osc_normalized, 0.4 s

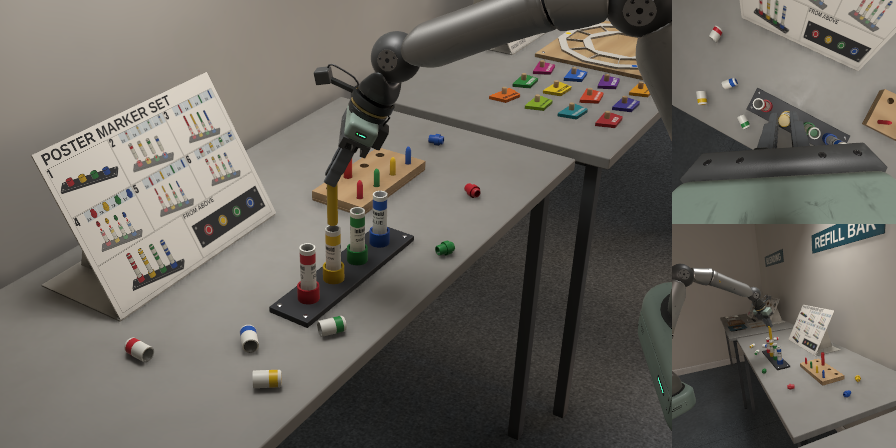R 646 -117 994, 44 2 -90, 2 -100 -1, 16. Base. Camera 529 1259 1712, 7 -86 -51, -100 -7 -1

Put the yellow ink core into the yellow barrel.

[0.001, 0.006, -0.046, 0.000, 0.014, 0.000, 1.00, 0.000, 0.000, 0.000]
